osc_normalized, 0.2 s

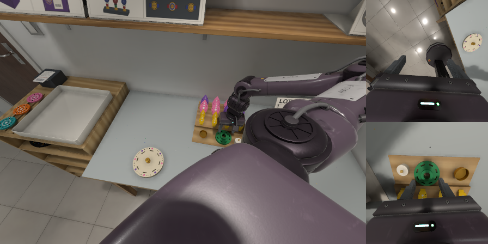R 232 -507 86, 0 0 -100, 76 65 0, 60. L 427 278 422, 0 0 -100, 0 -100 0, 110. Base. Head -45 54. Camera 105 -53 717, 42 -42 -80, -71 -71 0

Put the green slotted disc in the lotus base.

[-0.001, -0.005, -0.178, 0.000, 0.000, 0.000, -0.09, 0.000, 0.000, 0.000, 0.000, 0.000, 0.000, -1.00, 0.000, 0.000, 0.000, 0.000, 0.000]
